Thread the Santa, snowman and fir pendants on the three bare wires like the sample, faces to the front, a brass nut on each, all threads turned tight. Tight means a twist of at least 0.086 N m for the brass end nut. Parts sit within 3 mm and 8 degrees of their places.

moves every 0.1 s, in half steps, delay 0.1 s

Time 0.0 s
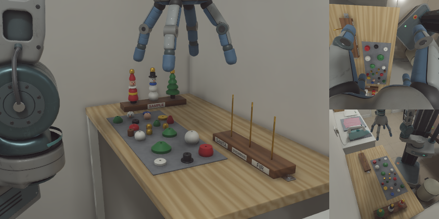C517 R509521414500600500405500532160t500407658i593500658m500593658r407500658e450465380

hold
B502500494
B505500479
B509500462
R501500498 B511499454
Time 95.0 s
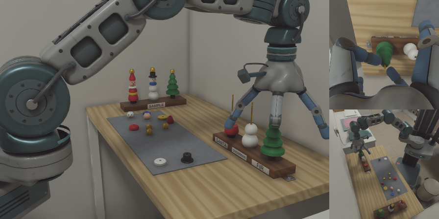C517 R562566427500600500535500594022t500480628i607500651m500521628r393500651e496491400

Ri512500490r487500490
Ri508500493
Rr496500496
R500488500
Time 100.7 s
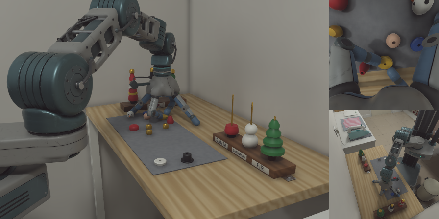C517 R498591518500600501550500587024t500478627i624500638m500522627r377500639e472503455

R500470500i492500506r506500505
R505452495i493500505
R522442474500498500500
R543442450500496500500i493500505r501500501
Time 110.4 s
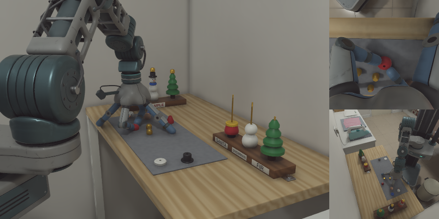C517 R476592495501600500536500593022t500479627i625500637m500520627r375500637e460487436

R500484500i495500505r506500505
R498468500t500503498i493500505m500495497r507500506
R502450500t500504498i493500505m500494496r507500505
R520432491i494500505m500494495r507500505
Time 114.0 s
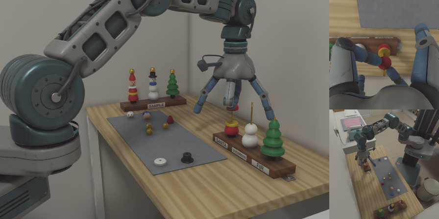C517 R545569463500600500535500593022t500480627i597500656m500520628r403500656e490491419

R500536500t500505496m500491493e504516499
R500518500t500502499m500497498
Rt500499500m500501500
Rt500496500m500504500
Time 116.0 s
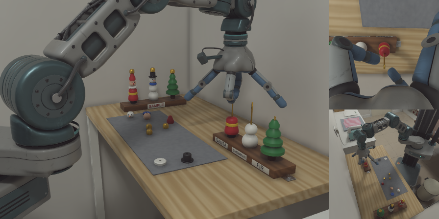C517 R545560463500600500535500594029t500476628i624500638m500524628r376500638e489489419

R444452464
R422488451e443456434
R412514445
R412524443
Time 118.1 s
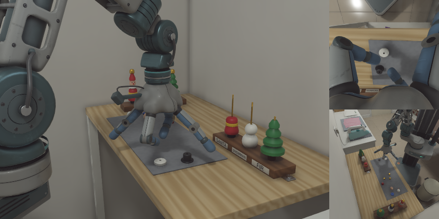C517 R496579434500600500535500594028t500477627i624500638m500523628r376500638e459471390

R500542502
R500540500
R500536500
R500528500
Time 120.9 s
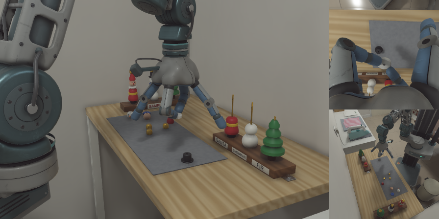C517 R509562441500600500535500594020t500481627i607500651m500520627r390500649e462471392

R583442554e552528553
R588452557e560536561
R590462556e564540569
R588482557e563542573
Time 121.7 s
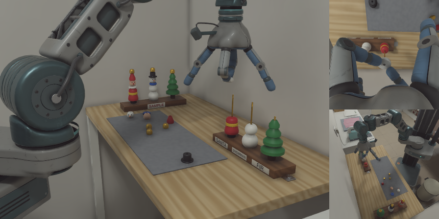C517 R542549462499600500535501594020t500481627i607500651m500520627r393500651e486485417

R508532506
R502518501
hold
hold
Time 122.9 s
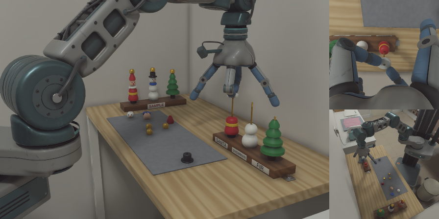C517 R545559463500600500535500594020t500481627i607500651m500520627r393500651e489489419

R500536498
R500544500
R500546500
R500538500
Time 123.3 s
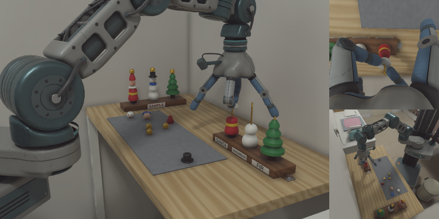C517 R545567463500600500535500593020t500481627i607500651m500520627r393500651e489490419

R500528500m500498499
R500514500t500501500m500499500
R500504500t500499500m500501500
Rt500496500m500503500
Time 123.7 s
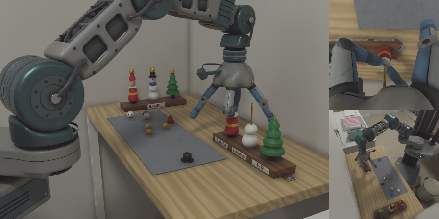C517 R545572463500600500535500594020t500481627i607500651m500520628r393500651e490492419

hold
Ri508500494m500503500r492500495
Ri512500491r488500491
Ri513500490r488500491
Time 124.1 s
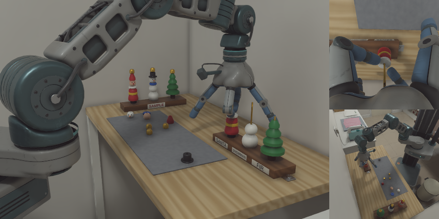C517 R545572463500600500535500594027t500477627i611500649m500523628r389500649e490492419

Ri509500493
Ri506500495r494500495
Ri504500497r496500496
hold
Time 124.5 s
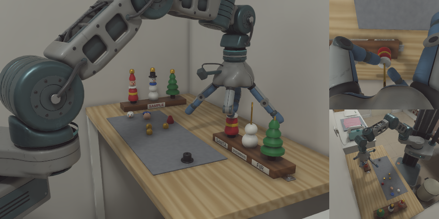C517 R545572463500600500535500594028t500477627i622500640m500524628r379500641e490492419

R500492500r498500498
R500478500
R498458500e494494493
R498442500
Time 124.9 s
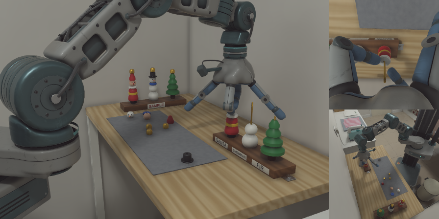C517 R545569463500600500535500593028t500477627i624500638m500524628r376500638e490491419

R500430500
R500420502
R500422500
R500434498
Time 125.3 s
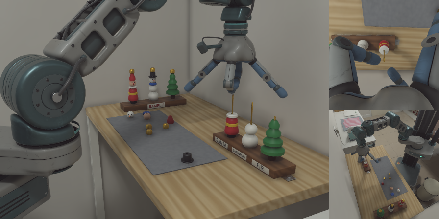C517 R545553463500600500535500593028t500477627i624500638m500524628r376500638e489488418

R500458500
R500482502
hold
R500500500
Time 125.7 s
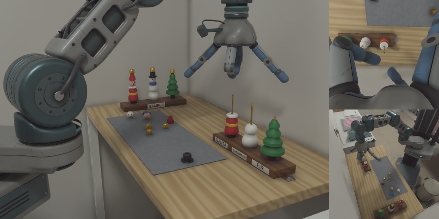C517 R545546463500600500535500594028t500477627i624500638m500524628r376500638e488486419

hold
Rt500499501
Rt500493510i496500503m500507510r504500503
Rt500474526i487500511m500528527r513500511
Rt500452530i477500516m500554531r523500516
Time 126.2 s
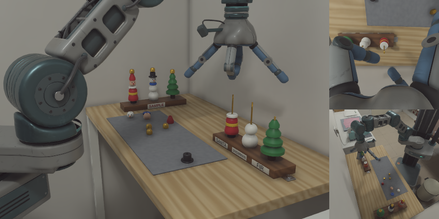C517 R545546463500600500535500594035t500473634i622500640m500527633r378500640e488487419

Rt500440518i474500515m500561519r526500515
Rr520500510
Rm500524498r511500505
Rt500493498i496500502
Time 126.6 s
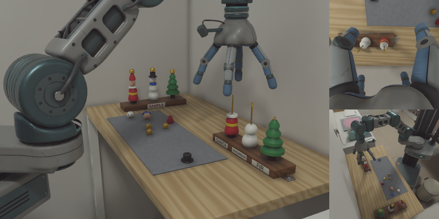C517 R545546463500600500535500594158t500411658i596500656m500587659r404500656e488487419

hold
R496500501t500505500i493500501m500494500r506500500
R486496512500504500500t500512500i488500500m500488500r512500500
R471492526500510500500t500512500i489500500r511500500
R451498545500528500500t500511499i490500499m500490499r511500499
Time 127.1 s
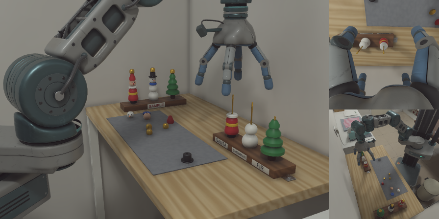C517 R544546464500600500537500593155t500413658i588500658m500587658r412500658e488486420

R436510557500548500500t500511500i489500500m500490500r511500500
R425520566500566500500t500512500i489500500m500489500r511500500
R422522569500578500500t500513500i489500500m500489500r512500500
R419526571500586500500t500512500i489500500m500489500r511500500
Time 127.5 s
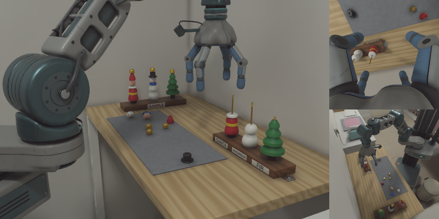C517 R532547475500600500564500577127t500428658i575500658m500575658r426500658e481483424

R421528571500592500500t500512500i489500500m500489500r511500500
R422532569500596500500t500512500i489500500m500489500r511500500
R424532566502598500500t500512500i489500500m500489500r512500500
R424534566502598500500t500512500i489500500m500489500r512500500
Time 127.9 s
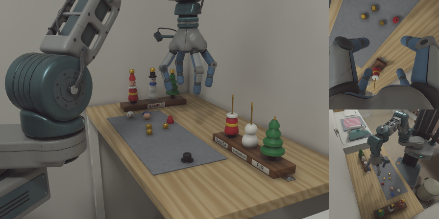C517 R516553490500600499598500522099t500444657i562500658m500562658r438500658e474481432

R422538569502598501500t500512500i488500500m500488500r512500500
R424544568500596502500t500512500i488500500m500488500r512500500
R427546565500590500500t500512500i488500500m500488500r512500500
R432550558500580500500t500512500i487500500m500487500r513500500e476518545
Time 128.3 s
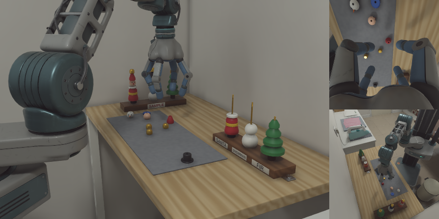C517 R500562505500600500588500453071t500459658i549500658m500549658r452500658e468482442

R441550552502568500500t500512500i487500500m500487500r513500500e481522540
R454548540502552500500t500505500i487500500m500487500r513500500
R468546528502538500500t500502500r508500500
R481538517502522500500t500505499i494500498m500494498r506500498
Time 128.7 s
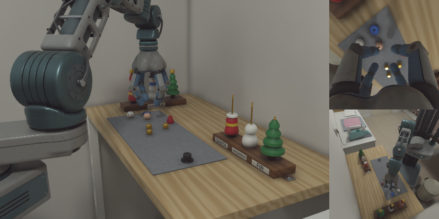C517 R487572516500600499555499416042t500472658i534500658m500534658r467500658e464486452

R493528506500510500500t500503500i495500500m500495500r504500500
R497514503t500503499i495500498m500495498r505500498
Rt500499500i497500500m500497500r502500500
Rm500499500
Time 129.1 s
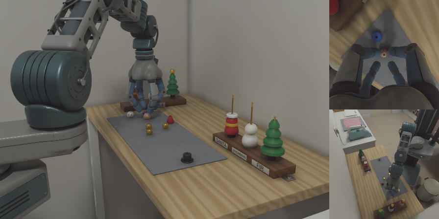C517 R485578519500600499545499411032t500475657i527500657m500527657r474500657e463488455

Ri500500501r500500501
hold
R501506498
R501516498
R501526498
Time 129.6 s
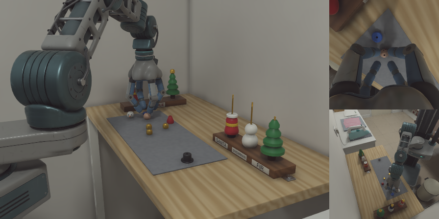C517 R485579518500600500546499411032t500475657i526500658m500526657r475500657e463488455

R500528498
R500524498
R500518500
R500510500t500504500i495500500m500496500r505500500
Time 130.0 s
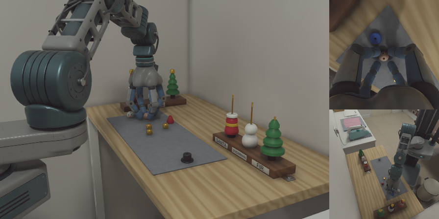C517 R485584518500600499546499411032t500475657i526500658m500526657r475500658e463490456

R500504500
Rt500504500i495500500m500496500r505500500
Rt500504500i494500500m500495500r505500500
Rt500504500i494500500r506500500
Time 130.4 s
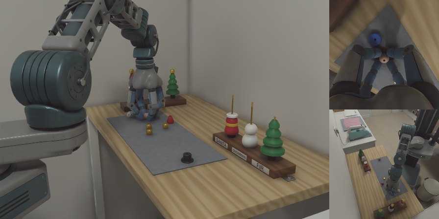C517 R485585518500600500546499411025t500478657i522500658m500522657r478500658e464490456

Rt500504500i497500499m500495500
Rt500502499i495500497m500496498r505500497
Rt500504497i491500495m500492496r509500495
R502494501
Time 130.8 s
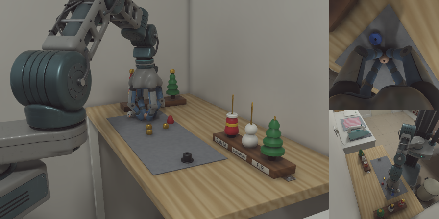C517 R485585518500600500546500411021t500480658i520500658m500520658r480500659e464490456

R502472500r508500496
R514454488502490500500
R536448469502474500500
R558448451500452500500
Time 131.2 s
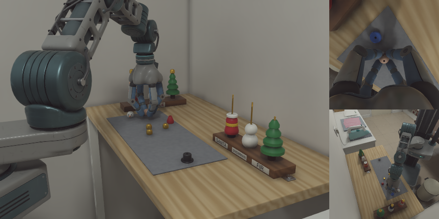C517 R486580517500600500548500412020t500481657i519500657m500519657r480500657e463488454

R568450442498430500500
R570452440498416500500e528488448
R570454440500408500500e528490448
R568458440500404500500e527494452
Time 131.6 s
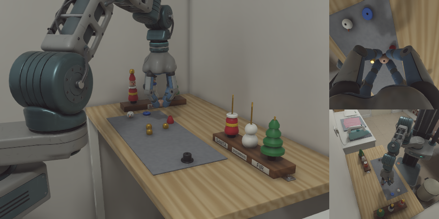C517 R498570506500600500582500443020t500481657i519500657m500519657r480500657e468484443

R564460443498402500500
R563464445498402500500
R563464445500404500500
R563466445500404500500
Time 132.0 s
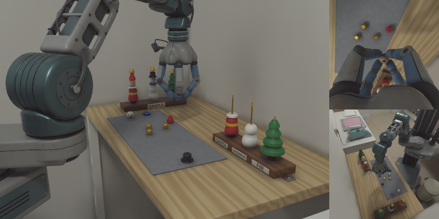C517 R512561493500600500600500509020t500481657i519500657m500519657r480500657e473482434

R564466443498404500500
R566466443498404499500
R570468440500404498500e530510470
R570470440500410500500
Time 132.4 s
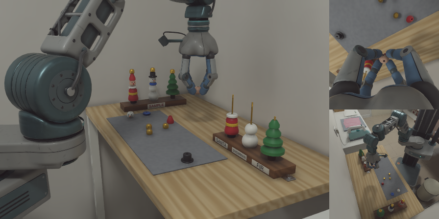C517 R524555483500600500576500565020t500481657i519500657m500519657r480500657e478482427

R568474440500418500500
R559480448500434500500
R551488455498450500500
R539498468500468498500
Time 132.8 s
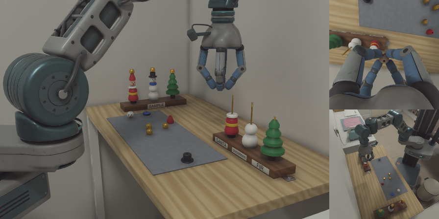C517 R538548470500600501524500597020t500481657i519500657m500519657r480500657e485484421

R524508482500484498500
R512510489
R503506497500498500500
R500502500
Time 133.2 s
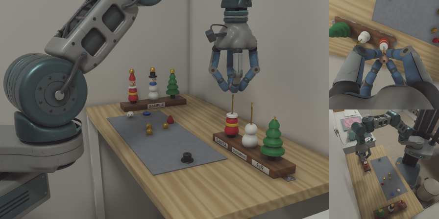C517 R545549463500600500504500600020t500481657i519500657m500519657r480500657e488486420

hold
hold
R498500500500516500500
R498500500500526500500
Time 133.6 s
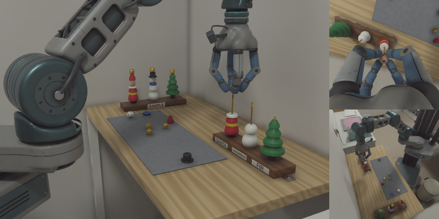C517 R545549463500600500503500600020t500481657i519500657m500519657r480500657e488486419

R499504502500520500500
R500508500
R500510500
R500512500
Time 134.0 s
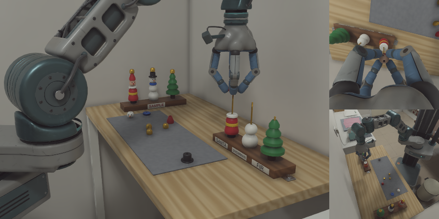C517 R545550464500600500516500599020t500481657i519500657m500519657r480500657e488486420

R500516500
R500520500
R500526500t500503499i492499497m500492496
R500532500
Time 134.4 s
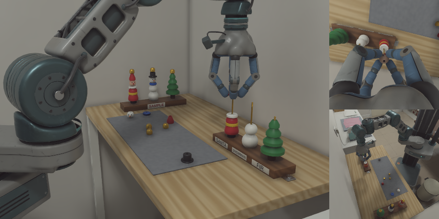C517 R545553463500600500516500599020t500481657i519500657m500519657r480500657e488486419

R500538500
R500538500
R500532500
R500524500t500503499i494499497m500494497r505499498
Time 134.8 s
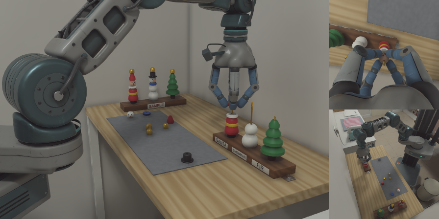C517 R545561463500600500516500599020t500480657i519500658m500519657r480500657e489487419

R500512500t500501500i498500499m500498499r502500499
Rt500499500i501500500m500501500r499500500
Rt500497500i503500500m500503500r497500500
Rt500496500i504500500m500504500r496500500
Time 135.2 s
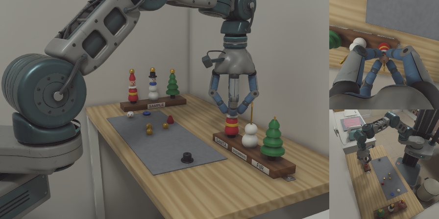C517 R545564463500600500516500599022t500480657i520500658m500520657r479500658e489488419

hold
Ri504500500m500503500r497500500
Rt500499500
Rt500499500
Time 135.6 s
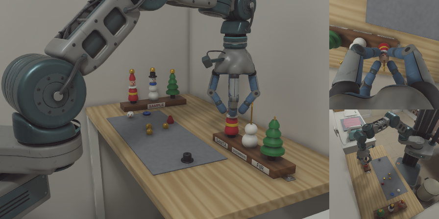C517 R545564463500600500516500599030t500476657i525500658m500525657r475500658e489488419

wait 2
Rt500504500i494500500m500496500r505500500
hold
Rt500504500i494500500m500496500r505500500
Rt500504500i494500500m500496500r505500500
Rt500504500i497500499m500496500r503500499
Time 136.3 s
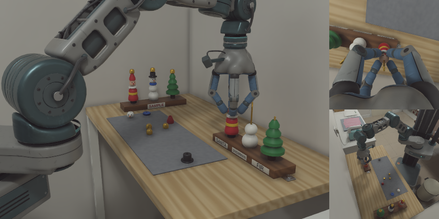C517 R545564463500600500516500599024t500479657i521500658m500522657r479500658e489488419

Rt500501500m500499500r502500499
Rt500503499i493500497m500495498r506500497
Rt500504497i490500495m500492496r510500496
R500500500500496500500r509500496
R500500500500488500500i491500496
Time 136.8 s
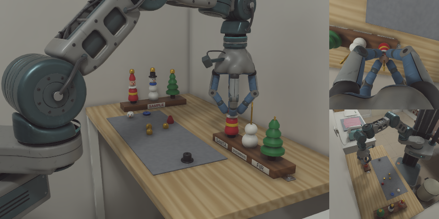C517 R545564463500600500516500599021t500480658i519500658m500520658r480500658e489488419

R500500500500486500500t500502499i496500498m500497498r504500498e501508496
Rt500500501i500500501m500501500r499500500
R500500498500498500500t500498501i503500500m500503500r498500500
R498500500t500496500i504500500m500504500r496500500
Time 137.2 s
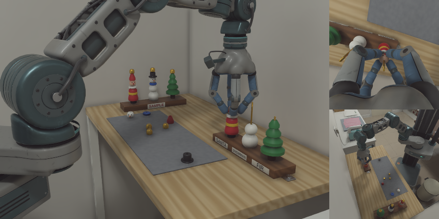C517 R545564463500600500509500600021t500480657i520500658m500520657r480500658e489489419

Rt500495500i505500500m500505500r495500500
Ri505500500m500503500r496500500
Ri503500500
hold
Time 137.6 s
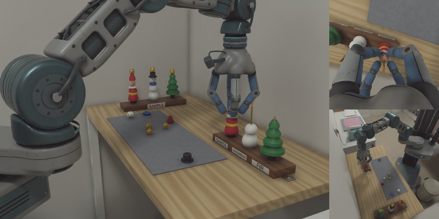C517 R545564463500600500509500600031t500475658i524500658m500525657r475500658e489489419

hold
hold
R500484500
R500466500
R500444500
